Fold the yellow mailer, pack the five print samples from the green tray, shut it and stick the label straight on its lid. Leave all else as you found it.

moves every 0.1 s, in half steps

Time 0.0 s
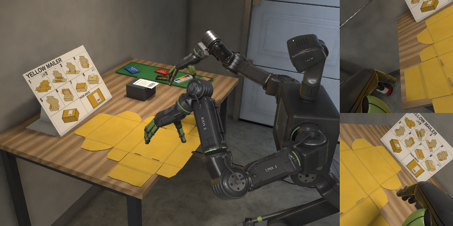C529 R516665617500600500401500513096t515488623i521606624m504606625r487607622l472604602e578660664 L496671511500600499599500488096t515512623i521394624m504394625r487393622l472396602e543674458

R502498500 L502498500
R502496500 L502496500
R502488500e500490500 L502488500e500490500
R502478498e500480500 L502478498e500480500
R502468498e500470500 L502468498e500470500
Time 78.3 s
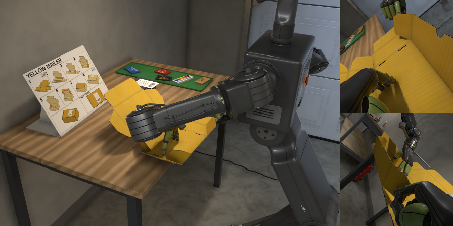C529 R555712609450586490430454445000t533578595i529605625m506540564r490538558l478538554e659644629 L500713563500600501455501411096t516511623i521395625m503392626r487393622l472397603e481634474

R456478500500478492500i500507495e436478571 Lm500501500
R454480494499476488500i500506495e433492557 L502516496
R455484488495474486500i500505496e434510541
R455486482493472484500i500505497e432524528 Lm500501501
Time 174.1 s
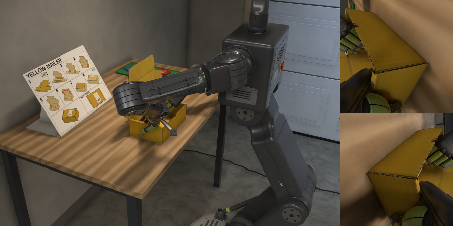C529 R499708640449575542457520412005t515549623i521570624m505568625r488566621l472585610e597655676 L470710580433574510461477411005t514453623i521432624m504433624r488435621l472432609e471625494

hold
hold
Rr500499500l500501500
hold
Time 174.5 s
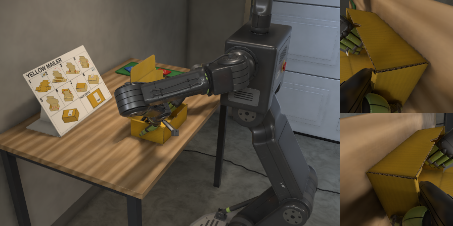C529 R500707638449575543457521412005t515549623i521570624m505568625r488567621l473586610e597655676 L471709579433573511461478411005t514453623i521432624m504433624r488435621l472432609e471625494

hold
Lt501482491
hold
hold
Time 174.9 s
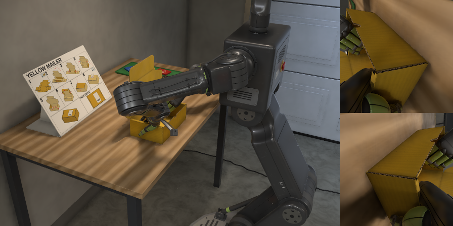C529 R499708639449575542457520412005t515549623i521570624m505568625r488566621l473587610e597655676 L470709580433574511461478411005t513453623i521432624m504433624r488435621l472432609e471625495

hold
R500504500 L500506500
R500510500 L500510500
R502510498t500513494i500496499m500495498r500501500l500501500 L502508498t500485494i500504499m500503500
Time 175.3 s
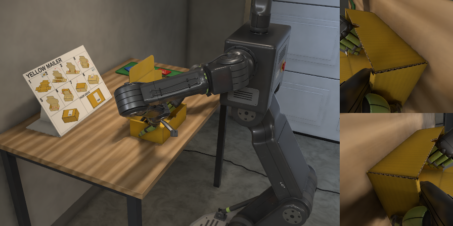C529 R499708639449575542457520412005t515549623i521570624m505567624r488566621l473587610e597655676 L470710579433573511461478411005t513453623i521432624m504433624r487435621l472432609e471625495

Rt501515493i500495499 Lt501483493i500505499
Rt501517492m500495498 Lt502481492i500506499
Rr500499500l500502499
R500498500500500500500 L500500500m501504499
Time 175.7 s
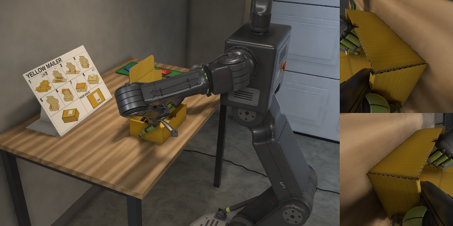C529 R499708639449575542456520412005t514548623i521569624m504567624r488567621l473587610e597655676 L471710579433574511461478411005t512453623i520432624m504433625r487435621l472432609e471626495

hold
Ri500494499 L500500500
R500500498
hold
R502498498500500500500 L502498498
hold
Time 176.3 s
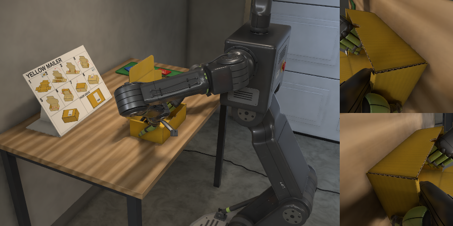C529 R499708639449575542456519412005t514549623i521570625m504568624r488566621l473586610e597655676 L470710579433574511461478411005t513453623i521432625m505433625r487435622l472432609e471625494

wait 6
Rt501514494i500495499l500503499 Lt501485493i500506498
Rt500506498i500498500m500498500l500501500 Lt500494497i500502499m500502499r500501500
Rt500499500i500501500m500501500r500501500 Lt500501500i500499500m500499500r500499500l500499500
Rt500497500i500503500m500503500r500503500l500503499 Lt500503500i500497500m500497500r500497500l500497500
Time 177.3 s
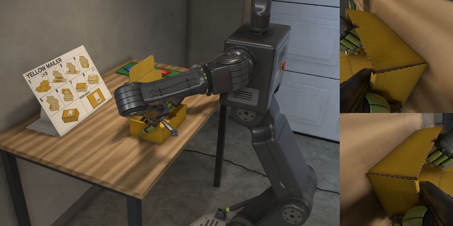C529 R499708639449575542456519412007t514547623i521570625m504568625r488566621l473587610e597655676 L470710579433574511461478411007t513454623i521431624m505433625r487434622l472432609e471625494

Rt500496500i500505500m500505500r500505500l500504499 Lt500504500i500495500m500495500r500495500l500495500
Rt500481500i500507500m500507500l500505498 Lt501518500i500493500m500493500
Rt500480501i500504501m500504501r500500501l499503499 Lt501518501i500495501m500496501r501500500l500501500
Rt501484501i500499501m500499501r500498500l500499500 Lt502514501i500500501m500501501r500502500l500502500
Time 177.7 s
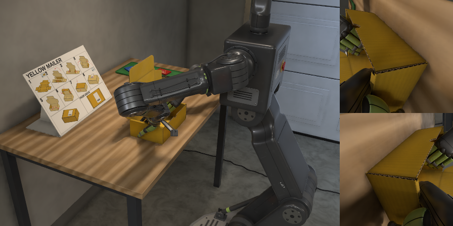C529 R499708639449576542456519412029t514532624i521577625m504575625r488571621l473591608e597655676 L471710579433574511461478411028t514468624i521424625m505426625r488430622l472428609e471625494

Ri500495500m500494500l500496501 Li500505500m499506500
Ri500492500m500494500l499496501 Li500508500
Rl499494500
Rl500492500
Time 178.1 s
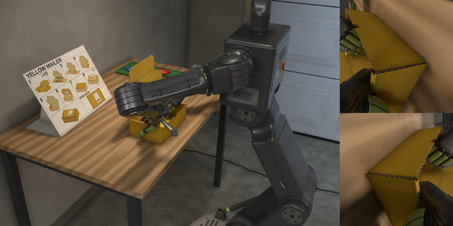C529 R499708639449576542456519412030t515526624i521571626m504569625r488569621l472586610e597655676 L471710579433574511461478411028t515473625i521430625m504431625r487432622l472430609e471625494

Ri500497500l501489500 Li500503500
Rt500495500i500501499m500503500r500504500l500495500 Lt500505500i501499500m500497500r500496500l501496500
R502500500t500484500i500515499m500513500r500516500l500509500 L502496498t500517500i501485500m500485500r500488500l500484500
R502502500502500500500t500473500i500530499m500523501r500527500l500519497 L502492498i500482499m500485500r500488500l501485500
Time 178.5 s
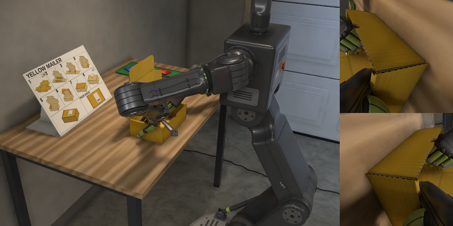C529 R499708639449575542456520412039t515520625i521574625m504573625r488574621l472580610e597655676 L471710579433574511461478411038t515479625i521427626m504427625r487428622l472424610e471625494

R504492498t501472500i500532499m500529501r500531500l500521494 L506472496i500487499r500488500
R508478496t500478498i500518499m500524499 L512446493i500497500r500493500l500497500
R508462496i501508498l500507497 L519428491l500499500
R510450495i500501500r500503500l500503499 L519422489i500502500
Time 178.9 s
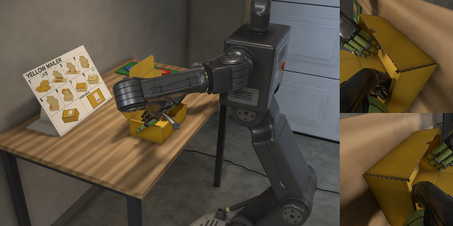C529 R500704639450575542456520412096t515490624i521603625m504604625r488605622l472601604e597654677 L473699578433574511461478411060t515490625i521415625m504416625r487416622l472413609e470619492

R512444493l500503499 L509426472502498494500e508442460
R512444493t500499500i500502499 L499436452507494488500
R512444497e500490504 L488450431509490482500e546470394
R516446499498500498500e503468518 L480462419513490477500e567486377
